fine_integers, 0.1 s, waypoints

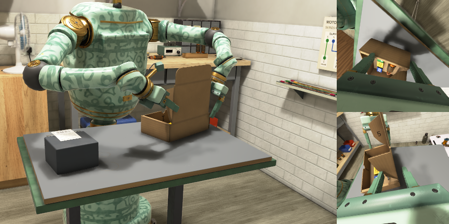R 530 -198 143, 16 81 -56, 98 -19 1, 50. L 518 35 82, -19 -42 -89, 98 -9 -17, 96. Base. Camera 1217 -1135 453, -57 77 -27, 80 60 4
52982,-19768,14298,-18091,-14922,-9727,5014,51805,3458,8222,20920,19942,-6591,9586,0,0,0

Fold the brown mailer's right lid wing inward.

52206,-22420,15833,-17902,-15110,-9630,5014,51815,3526,7014,21058,19794,-6114,9240,-3,-6,-8
